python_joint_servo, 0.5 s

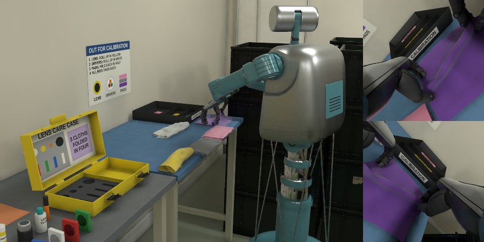R joints 47 23 -33 77 38 -65 1, 616 -194 869, 1 0 -100, 92 39 1, 0, tips 16 41 123, 18 57 125, 5 55 124. L joints 70 -2 -85 62 33 -79 85, 556 -29 841, -11 -3 -99, -96 -27 11, 52, tips 15 -14 124, 21 -80 126, 4 -81 125. Torso joints 325. Base. Camera -883 1774 1462, 66 -71 -26, -73 -68 1
right.servo_j([0.826, 0.403, -0.574, 1.335, 0.658, -1.132, 0.010])
right.gripper.move(0.000)
right.move_thumb(0.016, 0.041, 0.123)
right.move_index(0.018, 0.057, 0.125)
right.move_middle(0.005, 0.055, 0.124)
left.servo_j([1.226, -0.041, -1.484, 1.074, 0.582, -1.373, 1.483])
left.gripper.move(0.052)
left.move_thumb(0.015, -0.014, 0.124)
left.move_index(0.021, -0.080, 0.126)
left.move_middle(0.004, -0.081, 0.125)
torso.move(0.325)
base.move(0.000, 0.000, 0.000)

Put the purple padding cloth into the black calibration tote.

right.servo_j([0.826, 0.403, -0.574, 1.336, 0.657, -1.133, 0.011])
right.move_thumb(0.019, 0.063, 0.112)
right.move_index(0.020, 0.038, 0.117)
right.move_middle(0.005, 0.049, 0.121)
left.servo_j([1.221, -0.041, -1.486, 1.084, 0.580, -1.379, 1.489])
left.gripper.move(0.013)
left.move_thumb(0.017, -0.043, 0.117)
left.move_index(0.020, -0.060, 0.122)
left.move_middle(0.004, -0.069, 0.123)
